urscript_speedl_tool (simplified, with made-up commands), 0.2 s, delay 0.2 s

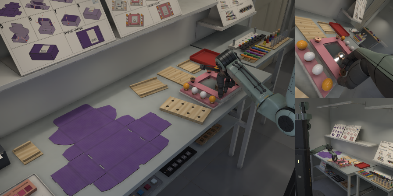R 344 760 1147, 0 100 -1, 43 0 90, 32, tips 20 31 149, 31 81 150, 8 81 150, -13 48 80. Base. Camera 1623, -1 57 82, 100 2 0

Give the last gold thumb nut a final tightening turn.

speedl(in_tool([-0.002, 0.002, -0.004, -0.02, 0.04, -0.62]), a=5)
rq_move(185)
set_thumb([0.000, 0.000, 0.000])
set_index([0.000, 0.000, 0.000])
set_middle([0.000, 0.000, 0.000])
set_ring([0.000, 0.000, 0.000])
set_base([0.000, 0.000, 0.00])
